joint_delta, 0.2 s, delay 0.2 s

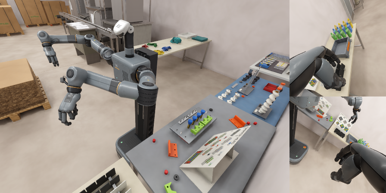R joints 62 106 -66 66 -36 99 81, 446 -503 410, 1 1 -100, 17 98 1, 33, tips 17 22 124, 26 71 125, 6 71 124, -13 40 67. L joints 88 73 -71 125 70 -97 105, 557 177 383, 0 -2 -100, -81 -59 1, 47, tips 17 -15 124, 26 -78 124, 6 -78 125, -13 -40 66. Torso joints 730. Base. Camera 606 779 898, -54 -58 -61, -75 66 2

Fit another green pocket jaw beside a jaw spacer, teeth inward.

R500503501506501498502499t500500500i500500500m500500500r500500500 L499506502506501501501499t500500500i500500500m500500500r500500500 B500500589
